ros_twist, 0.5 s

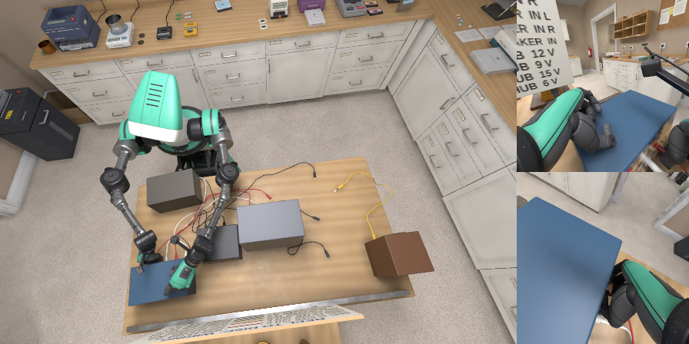R 720 -86 31, 21 29 -93, 2 -96 -29, 1, tips 13 35 106, 19 57 109, 6 45 62, -10 44 56, -23 42 51. L 808 12 127, 9 -65 -76, -91 25 -33, 15, tips 22 -26 105, 17 -69 108, 6 -43 75, -10 -40 66, -21 -39 60. Base. Camera 845 411 1110, -43 0 -90, 10 99 -5

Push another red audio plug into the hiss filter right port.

right_twist: {linear: {x: -0.027, y: 0.002, z: 0.023}, angular: {x: 0.01, y: 0.00, z: 0.02}}
right_gripper: {position: 0.014}
right_thumb: {thumb_x: 0.003, thumb_y: -0.025, thumb_z: 0.002}
right_index: {index_x: -0.004, index_y: 0.024, index_z: 0.000}
right_middle: {middle_x: 0.000, middle_y: -0.002, middle_z: 0.009}
right_ring: {ring_x: 0.000, ring_y: -0.003, ring_z: 0.006}
right_little: {little_x: 0.000, little_y: -0.004, little_z: 0.004}
left_twist: {linear: {x: -0.110, y: 0.040, z: 0.047}, angular: {x: 0.04, y: 0.06, z: 0.15}}
left_gripper: {position: 0.020}
left_thumb: {thumb_x: -0.004, thumb_y: -0.015, thumb_z: 0.002}
left_index: {index_x: 0.000, index_y: 0.000, index_z: 0.000}
left_middle: {middle_x: 0.000, middle_y: 0.000, middle_z: 0.000}
left_ring: {ring_x: 0.000, ring_y: 0.000, ring_z: 0.000}
left_little: {little_x: 0.000, little_y: 0.000, little_z: 0.000}
cmd_vel: {linear: {x: 0.001, y: 0.000}, angular: {z: 0.000}}
